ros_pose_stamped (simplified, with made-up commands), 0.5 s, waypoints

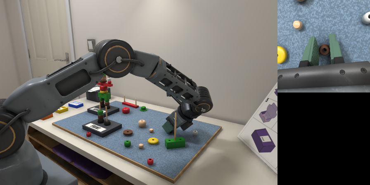R 578 -152 36, 6 67 -74, 100 -8 1, 23. Base. Camera -64 -521 382, 75 61 -26, 63 -78 -2
pose: {position: {x: 0.5779, y: -0.1519, z: 0.0356}, orientation: {x: -0.684, y: -0.635, z: -0.266, w: 0.241}}
gripper: {position: 0.0234}
base: {forward: 0.0000, left: 0.0000, turn_left: 0.000}

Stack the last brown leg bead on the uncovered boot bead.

pose: {position: {x: 0.5424, y: -0.0960, z: 0.0947}, orientation: {x: -0.677, y: -0.642, z: -0.261, w: 0.247}}
gripper: {position: 0.0191}
base: {forward: 0.0000, left: 0.0000, turn_left: -0.001}
